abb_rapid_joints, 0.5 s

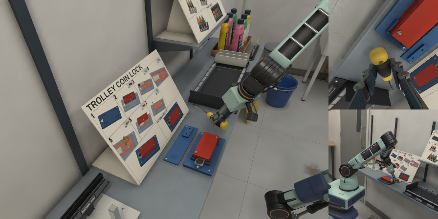R joints 78 48 75 129 86 -54 -69, 475 -195 64, 35 -31 -89, 80 59 11, 32. Torso joints 306. Camera 585 472 615, 11 -78 -61, -99 -12 -3
MoveAbsJ [77.9,47.6,75.3,129.0,85.6,-54.1,-68.7], vmax, fine, tool0;
g_MoveTo 31.7;
Set_torso [306.2];

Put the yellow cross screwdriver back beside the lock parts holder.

MoveAbsJ [72.9,49.1,69.3,130.5,78.3,-57.4,-67.2], vmax, fine, tool0;
g_MoveTo 0.1;
